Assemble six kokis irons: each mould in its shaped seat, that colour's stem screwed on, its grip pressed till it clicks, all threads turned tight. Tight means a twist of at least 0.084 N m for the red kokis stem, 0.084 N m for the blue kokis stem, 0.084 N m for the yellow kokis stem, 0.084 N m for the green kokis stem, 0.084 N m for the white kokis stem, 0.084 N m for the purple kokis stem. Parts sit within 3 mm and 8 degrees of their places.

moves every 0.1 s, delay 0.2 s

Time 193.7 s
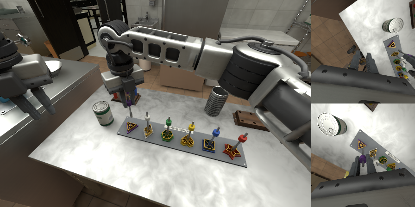C543 R474577328500600500581500559018e541528301 L432557300500600500583500556020e375515257 E503543

R500503500500497500500
R500500500
hold
R500500500500499500500
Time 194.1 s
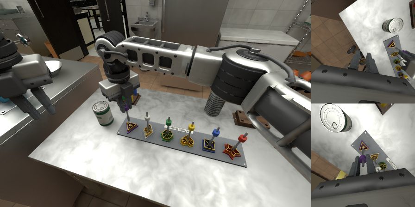C543 R472582328500600500571500570018e539530300 L432557300500600500583500556020e375515257 E503543

R501505500500494500500
R501511501500487500500
R501513501500484500500
R500512501500485500500
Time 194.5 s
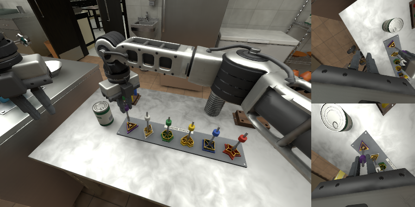C543 R473582328500600500569500573018e539531300 L432557300500600500583500556020e375515257 E503543

R500510501500491500500
R500509501
R500506500
R500504500501503500500
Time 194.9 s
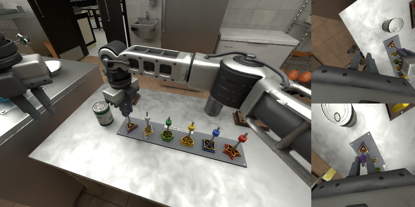C543 R473588329500600500553500585018e539533300 L432557300500600500583500556020e375515257 E503543

R500502500500523500500
R500502500500544500500
R500502500500555500500
R501502500500557500500
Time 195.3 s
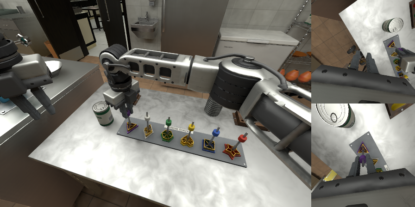C543 R473589329500600500563500577018e539534300 L432557300500600500583500556020e375515257 E503543

R501502501500558501500
R500502501500558500500
R500502501500557500500
R500502500500557500500
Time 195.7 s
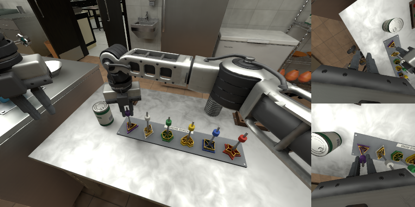C543 R473589329500600500600500507018e539535301 L432557300500600500583500556020e375515257 E503543

R500502500500558500500
R500502500500558500500
R501502500500557500500
R501502500500557500500
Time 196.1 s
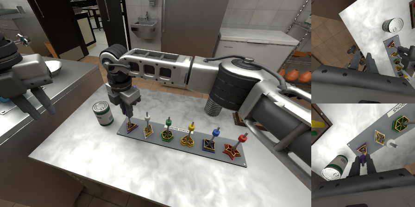C543 R473589329500600500572500431018e539535300 L432557300500600500583500556020e375515257 E503543

R501502500500558500500e499506500
R501502500500558500500
R501502500500557500500
R501502500500557500500
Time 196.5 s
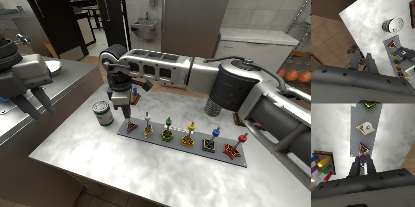C543 R473589329500600500498500400018e539536300 L432557300500600500583500556020e375515257 E503543

R500502500500558500500
R500502500500558500500
R500502500500557500500
R500502500500557500500
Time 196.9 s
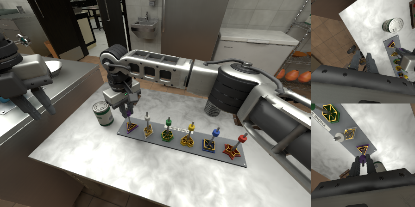C543 R473589329500600500424500435018e539537300 L432557300500600500583500556020e375515257 E503543

R500502500500558500500
R500502500500558500500
R500502500500557500500e499507499
R500502500500557500500
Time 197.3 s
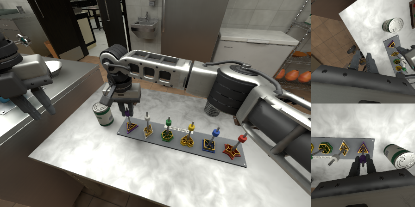C543 R473589329500600500401500512018e539538300 L432557300500600500583500556020e375515257 E503543

R500502500500558500500
R500502500500558500500
R500502500500557500500
R500502500500553500500
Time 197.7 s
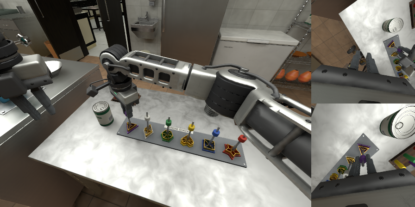C543 R473589329500600500443500582018e538540300 L432557300500600500583500556020e375515257 E503543

R500502500500534500500
R500502500500514500500
hold
hold
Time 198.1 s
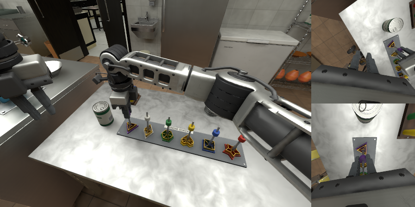C543 R473589329500600500508500600018e538541300 L432557300500600500583500556020e375515257 E503543

R500502500500477500510
R500502500500454500509
R500502500500445500500
R500501500500444500500
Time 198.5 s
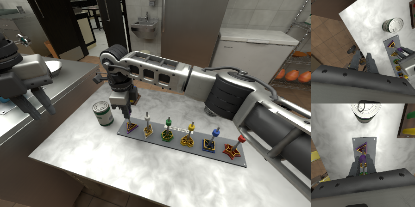C543 R473589329500600500499500600018e538541300 L432557300500600500583500556020e375515257 E503543

R500500500500444500500
R500500500500444500500
R500500501500444500500
R500500500500444500500
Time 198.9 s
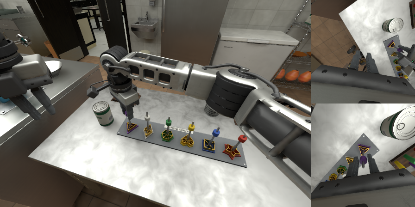C543 R473590329500600500426500567027e539539300 L432557300500600500583500556020e375515257 E503543

R500499500500444500500
R500500500500443500500
R500500500500444500500
R500500500500444500500
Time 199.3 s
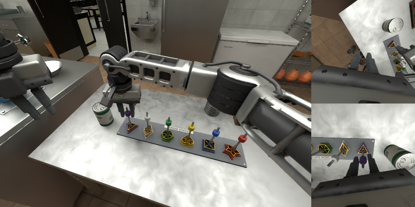C543 R473590329500600500400500491027e539538300 L432557300500600500583500556020e375515257 E503543

R500500500500444500500
R500500500500444500500e500501500
R500500500500444500500
R500500500500444500500
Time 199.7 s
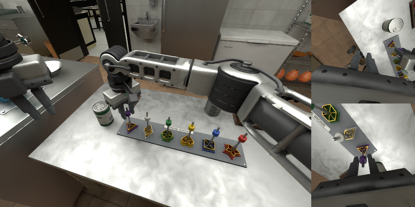C543 R473590329500600500440500420027e539536300 L432557300500600500583500556020e375515257 E503543

R500500500500444500500
R500500500500444500500
R500500500500443500500
R500500500500443500500
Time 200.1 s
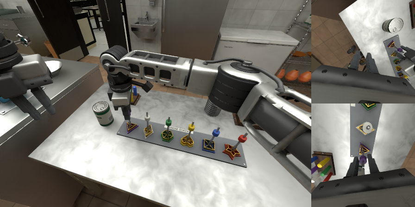C543 R473590329500600500518500402027e539536300 L432557300500600500583500556020e375515257 E503543

R500500500500444500500
R500500500500444500500
R500500500500444500500
R500500500500444500500
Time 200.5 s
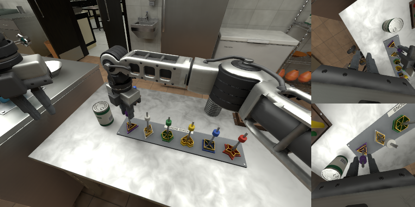C543 R473590329500600500585500447027e539535300 L432557300500600500583500556020e375515257 E503543

R500500500500444500500
R500500500500444500500
R500500500500444499500
R500500500500447499485
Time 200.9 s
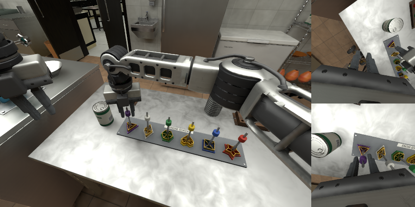C543 R473590329500600500596500526027e539534300 L432557300500600500583500556020e375515257 E503543

R500500500500465500500
R500500500500489500500
R500500500500519500500
R500500500500543500492
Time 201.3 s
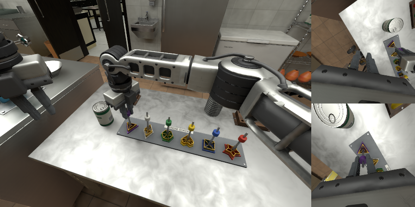C543 R473590329500600500556500583018e539534300 L432557300500600500583500556020e375515257 E503543

R500500500500555500500e500503500
R500500500500556500500
R500500500500556500500
R500500500500557500500
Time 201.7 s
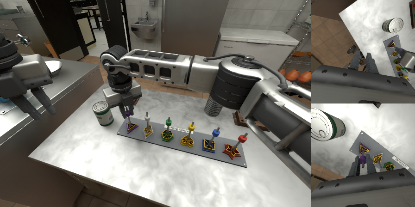C543 R473590329500600500589500545018e539534300 L432557300500600500583500556020e375515257 E503543

R500500500500557500500
R500500500500557500500
R500500500500557500500
R501500500500556500500e500505500
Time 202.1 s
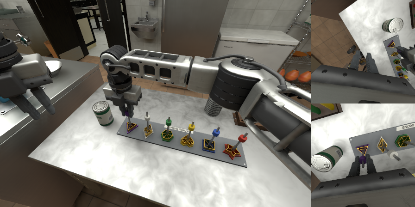C543 R473590329500600500593500464018e539535300 L432557300500600500583500556020e375515257 E503543

R501500500500556500500
R500500500500557500500
R500500500500557500500
R500500500500557500500
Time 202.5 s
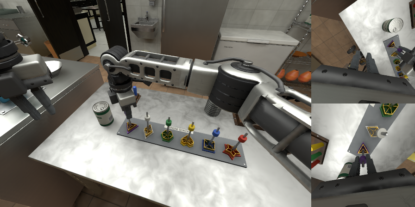C543 R473590329500600500537500407018e539536300 L432557300500600500583500555020e375515257 E503543

R500500500500556500500
R500500500500556500500
R500500500500557500500
R500500500500557500500
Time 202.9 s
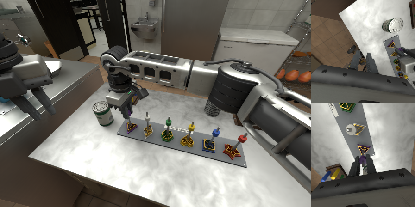C543 R473590329500600500455500410018e539537300 L432557300500600500583500556020e375515257 E503543

R500500500500557500500
R500500500500557500500
R500501500500556500500e500506499
R500501500500556500500
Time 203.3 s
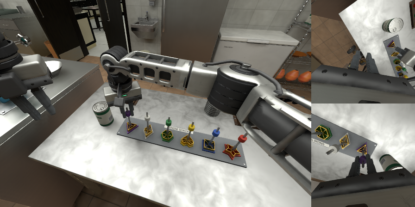C543 R473590329500600500404500473018e539538300 L432557300500600500583500556020e375515257 E503543

R500501500500557500500
R500501500500557500500
R500501500500557500500
R500501500500556500500
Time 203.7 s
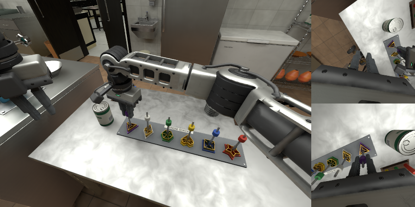C543 R473590329500600500415500553018e539539300 L432557300500600500583500556020e375515257 E503543

R500501500500556500500
R500501500501553500500
R500501500501534500500
hold
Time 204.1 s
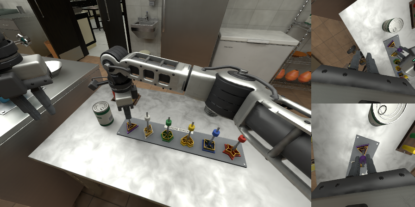C543 R473590329500600500482500598018e538541300 L432557300500600500583500556020e375515257 E503543

R500501501500502500500
hold
hold
R500501500501477500510
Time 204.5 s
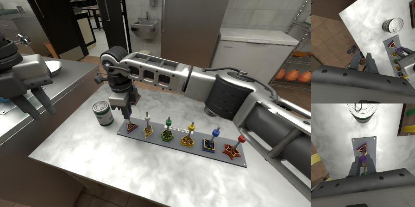C543 R473590329500600500513500599018e538541300 L432557300500600500583500556020e375515257 E503543

R500501500500454500508
R500500500500444500500
R500499500500443500500
R500499500500443500500
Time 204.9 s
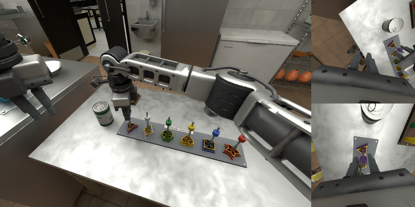C543 R473591329500600500481500598026e538540300 L432557300500600500583500556020e375515257 E503543

R500500500500444500500
R500500500500444501500
R500500500500444501500e502502500
R500500501501444500500
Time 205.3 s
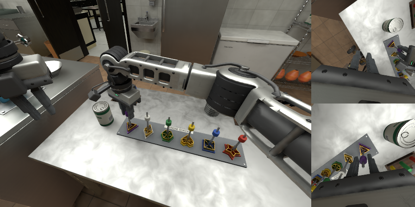C543 R473591329500600500414500552026e539539300 L432557300500600500583500556020e375515257 E503543

R500500500500443500500
R500500500500443500500
R500500500500444500500
R500500500501444500500
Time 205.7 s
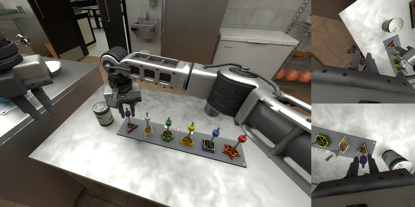C543 R473591329500600500404500471026e539539300 L432557300500600500583500556020e375515257 E503543

R500500500500444500500
R500500500500444500500
R500500500500443500500
R500500500500443500500
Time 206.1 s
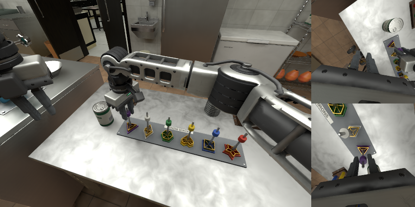C543 R473591329500600500456500410026e539537300 L432557300500600500583500556020e375515257 E503543

R500500500500444500500
R500500500500444500500
R500500500500444500500
R500500500500444500500
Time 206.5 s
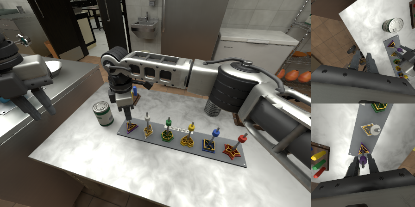C543 R473591329500600500537500407026e539536300 L432557300500600500583500556020e375515257 E503543

R500500500500444500500
R500500500500443500500
R500500500500443500500
R500500500500444500500
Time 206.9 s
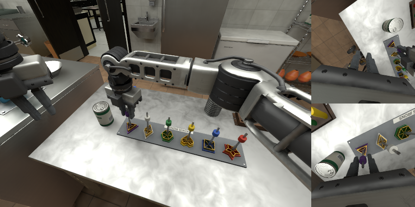C543 R473591329500600500594500465026e539535300 L432557300500600500583500556020e375515257 E503543

R500500500500444500500
R500500500500444500500
R500500500501447500486
R500500500501465500500
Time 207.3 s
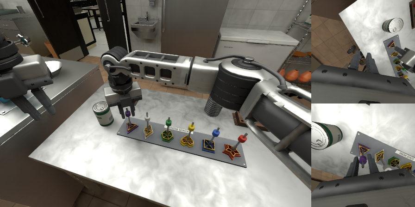C543 R473591329500600500589500546026e539535300 L432557300500600500583500556020e375515257 E503543

R500500500500489500500
R500500501500519500500
R500500500500543500500e499505500
R500500500500554500492
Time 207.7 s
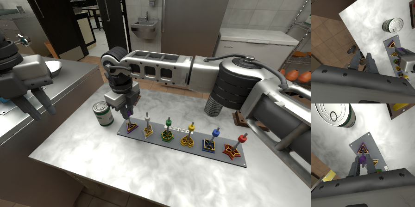C543 R473591329499600500556500583018e539534300 L432557300500600500583500556020e375515257 E503543

R500500500500557500500
R500500500500557500500
R500500500500556500500
R500500500500556500500
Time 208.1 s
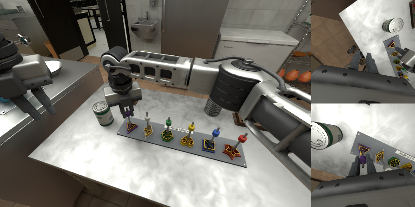C543 R473591329500600500597500526018e539535300 L432557300500600500583500556020e375515257 E503543

R500500500500557500500
R500500500500557500500
R500500500500557500500
R500500500500557500500
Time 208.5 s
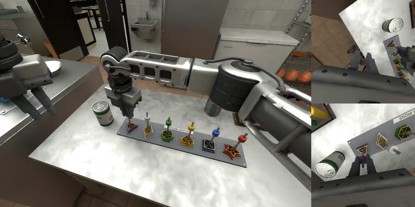C543 R473591329500600500584500446018e539536300 L432557300500600500583500556020e375515257 E503543

R500500500500556500500
R500500500500556500500
R501500500500557501500
R501500500500557501500
